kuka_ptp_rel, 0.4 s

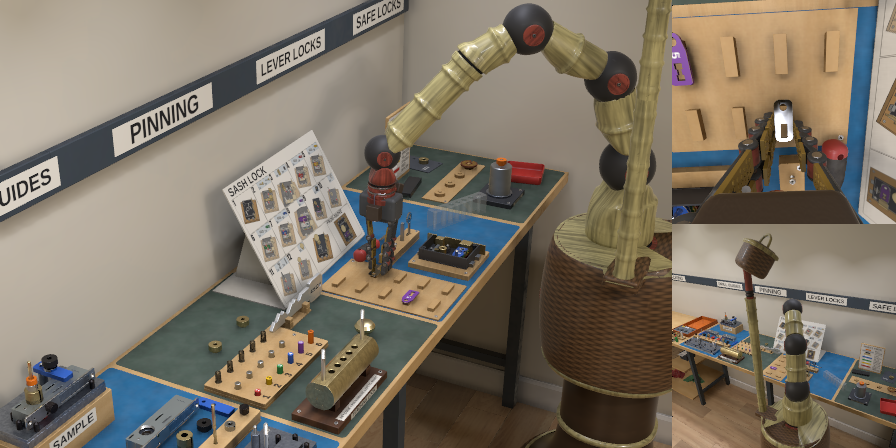R joints -34 17 33 87 1 42 -57, 513 327 31, 0 1 -100, 100 1 0, 23. Torso joints 177. Base. Camera -405 2231 1137, 43 -79 -43, -88 -48 0

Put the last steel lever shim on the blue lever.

PTP_REL {A1 0.15, A2 -2.93, A3 -0.77, A4 1.60, A5 -0.02, A6 2.06, A7 -0.12}
GRIP(15.7)
